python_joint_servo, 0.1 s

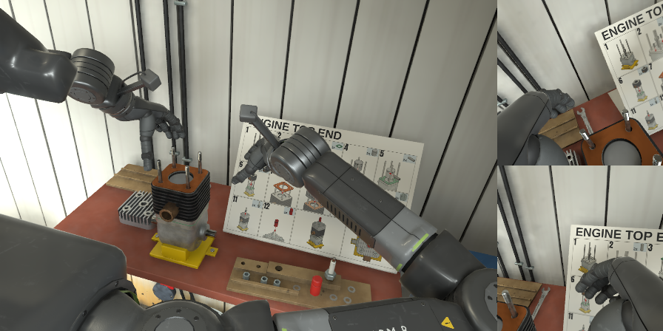R joints 97 66 -74 124 67 -50 83, 512 -146 235, 16 63 -76, 99 -8 13, 60, tips 15 9 124, 21 84 125, 4 85 126, -13 84 122, -28 87 109. L joints 128 33 -99 114 79 -67 93, 495 23 246, 1 -29 -96, -100 -1 -1, 96, tips 15 23 117, 21 -118 117, 4 -119 118, -13 -118 115, -28 -114 95. Torso joints 186. Base. Camera -108 -326 633, 82 23 -52, 30 -95 5
right.servo_j([1.685, 1.149, -1.294, 2.167, 1.172, -0.878, 1.451])
right.gripper.move(0.060)
right.move_thumb(0.015, 0.009, 0.124)
right.move_index(0.021, 0.084, 0.125)
right.move_middle(0.004, 0.085, 0.126)
right.move_ring(-0.013, 0.084, 0.122)
right.move_little(-0.028, 0.087, 0.109)
left.servo_j([2.242, 0.582, -1.732, 1.986, 1.371, -1.170, 1.615])
left.gripper.move(0.096)
left.move_thumb(0.015, 0.023, 0.117)
left.move_index(0.021, -0.118, 0.117)
left.move_middle(0.004, -0.119, 0.118)
left.move_ring(-0.013, -0.118, 0.115)
left.move_little(-0.028, -0.114, 0.095)
torso.move(0.186)
base.move(0.000, 0.000, 0.000)

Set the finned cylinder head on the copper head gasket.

right.servo_j([1.688, 1.149, -1.293, 2.168, 1.174, -0.879, 1.451])
right.move_ring(-0.013, 0.085, 0.122)
right.move_little(-0.027, 0.087, 0.110)
left.servo_j([2.182, 0.644, -1.803, 2.016, 1.273, -1.105, 1.609])
left.move_thumb(0.015, 0.029, 0.113)
left.move_index(0.021, -0.116, 0.118)
left.move_middle(0.004, -0.116, 0.120)
left.move_ring(-0.013, -0.117, 0.116)
